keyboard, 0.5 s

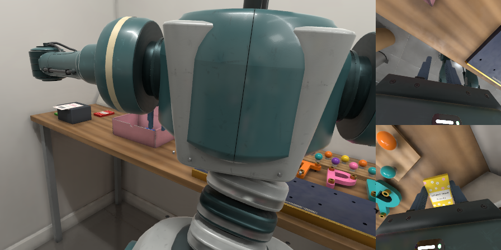R 770 359 751, 1 100 -1, 88 0 47, 53. L -84 267 784, -1 100 -1, 97 0 -24, 34. Base. Camera 408, 2 31 95, 100 -7 0

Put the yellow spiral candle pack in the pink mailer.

R> a61 r73 s12 i1 e7 x13
